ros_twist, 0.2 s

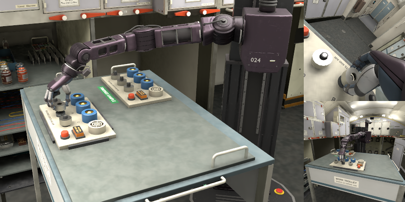R 388 -729 871, 1 0 -100, 60 -80 0, 35, tips 13 14 104, 20 62 105, 5 62 105, -9 35 47, -18 35 43. Base. Camera 1551 -211 1438, -90 -14 -41, -16 99 0

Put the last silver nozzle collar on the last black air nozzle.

twist: {linear: {x: -0.001, y: 0.001, z: -0.049}, angular: {x: 0.00, y: 0.00, z: 0.00}}
gripper: {position: 0.021}
thumb: {thumb_x: 0.000, thumb_y: 0.000, thumb_z: 0.000}
index: {index_x: 0.000, index_y: 0.000, index_z: 0.000}
middle: {middle_x: 0.000, middle_y: 0.000, middle_z: 0.000}
ring: {ring_x: 0.000, ring_y: 0.000, ring_z: 0.000}
little: {little_x: 0.000, little_y: 0.000, little_z: 0.000}
cmd_vel: {linear: {x: 0.000, y: 0.000}, angular: {z: 0.00}}
